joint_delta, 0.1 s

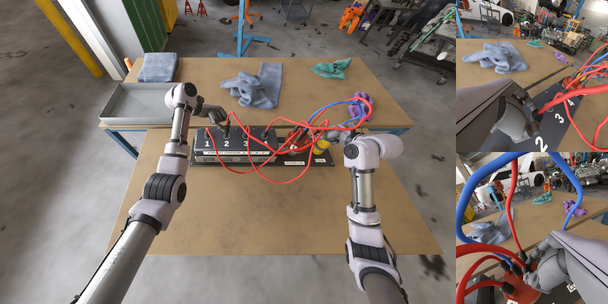R joints 25 31 104 38 -78 67, 619 -371 183, 33 64 -69, 78 -60 -19, 3, tips 15 34 124, 21 57 125, 5 45 63, -12 43 56, -28 40 51. L joints 61 -9 51 41 -94 9, 661 10 186, -49 -56 -67, -85 48 22, 7, tips 15 -31 124, 22 -61 125, 5 -45 63, -12 -43 56, -28 -40 51. Torso joints 399. Base. Head 0 59. Camera 228 0 697, 51 0 -86, 0 -100 0

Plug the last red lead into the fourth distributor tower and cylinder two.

R502499497500494499497t505522492i498479491m500500500r500500500l500500500 L497500507499501498493t505478492i498521491m500500500r500500500l500500500 B500500500
